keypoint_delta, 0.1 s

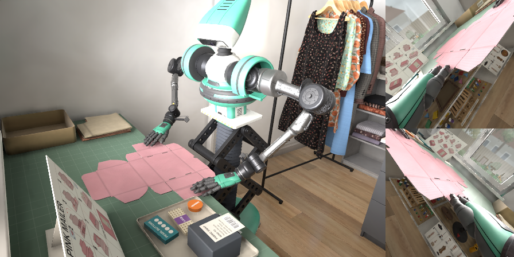R -154 721 1431, -13 97 -21, -51 -25 -82, 33, tips 55 104 74, 27 146 94, 5 158 96, -17 148 94, -40 123 85. L 117 726 996, -27 96 -5, 95 27 13, 34, tips 55 -104 74, 25 -147 92, 2 -159 95, -19 -149 92, -40 -121 88. Base. Camera 1440, 1 39 92, 100 -3 0

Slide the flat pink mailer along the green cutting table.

R489507514498496494513506519t500500500i500497504m500496505r500497503l500500500 L490506512495498502523509506t500500500i502504505m502504506r502504505l499499498 B500500500
